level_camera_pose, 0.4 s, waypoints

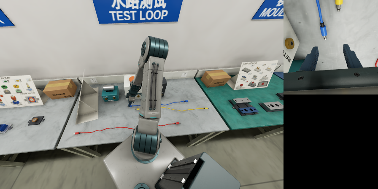R -114 714 503, -30 95 -4, 8 -1 -100, 52. Base. Head -42 50. Camera 805, 0 77 64, 100 0 0
R471679376470595496508499400052 B500500500 E500500

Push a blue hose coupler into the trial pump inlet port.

R474680377470595496511500401052 E501500
